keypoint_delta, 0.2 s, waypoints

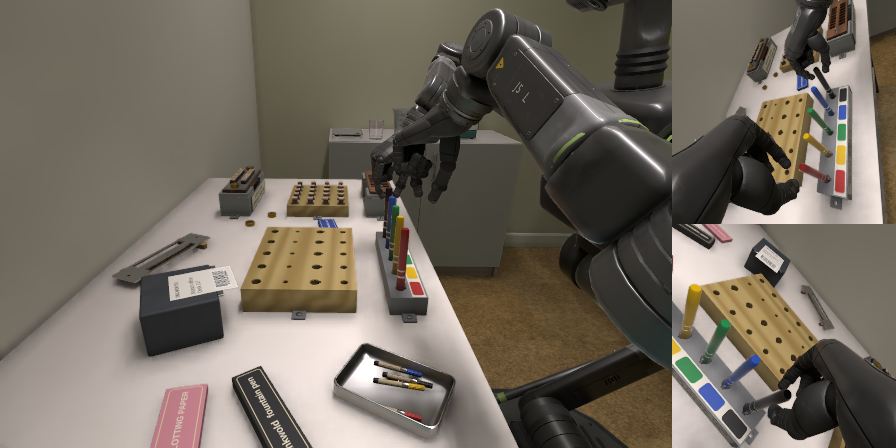R 120 258 800, 0 100 1, -95 1 -30, 9, tips 15 30 124, 15 65 125, 7 43 69, -10 41 61, -22 40 55. L 140 178 560, 0 100 0, 57 0 -82, 5, tips 15 -32 124, 15 -61 126, 7 -43 74, -10 -40 66, -22 -39 59. Base. Camera 402, 0 39 92, 100 -1 0

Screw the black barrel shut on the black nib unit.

R499500501491499505508499492t500500500i500499500m500500502r500500502l501500501 L500500500503501496498501504t500500500i500500500m500500500r500500500l500500500 B500500500
